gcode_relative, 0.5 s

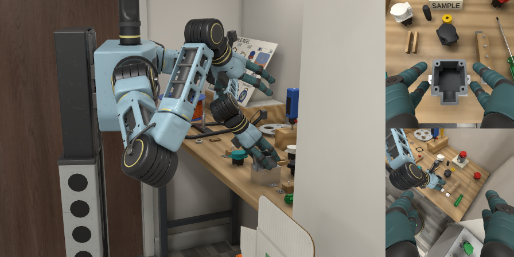R 353 -241 336, 52 54 -66, 81 -56 19, 112, tips 19 -66 131, 19 66 131, -19 66 131, -19 -66 131. L 453 -47 79, 60 19 -78, 29 -96 -1, 72, tips 19 44 131, 19 -44 131, -19 -44 131, -19 44 131. Base. Camera 144 -1435 575, 6 96 -28, 100 -6 -1

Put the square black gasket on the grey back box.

T2 G91 G1 X-8.9 Y-2.6 Z28.5 A0.0 B0.0 C0.0 S72.8
T2 M100 (thumb) 0.0 -1.0 0.1
T2 M100 (middle) 0.0 1.0 0.2
